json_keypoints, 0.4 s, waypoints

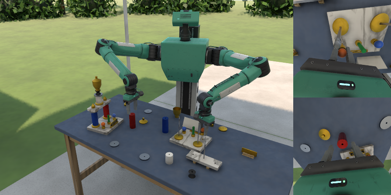R 570 -231 128, 1 0 -100, 97 -26 1, 60. L 614 228 71, 0 0 -100, -56 -83 0, 24. Base. Camera 1886 343 869, -86 -31 -42, -33 95 -3
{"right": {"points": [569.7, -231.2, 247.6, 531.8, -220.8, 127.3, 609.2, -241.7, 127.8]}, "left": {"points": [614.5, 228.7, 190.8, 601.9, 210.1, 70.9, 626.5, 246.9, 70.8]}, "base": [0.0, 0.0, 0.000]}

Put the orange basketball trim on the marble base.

{"right": {"points": [569.7, -232.1, 247.6, 531.8, -221.6, 127.4, 609.2, -242.5, 127.9]}, "left": {"points": [614.0, 228.8, 168.7, 608.4, 220.2, 48.7, 619.5, 236.8, 48.6]}, "base": [0.0, 0.5, 0.000]}
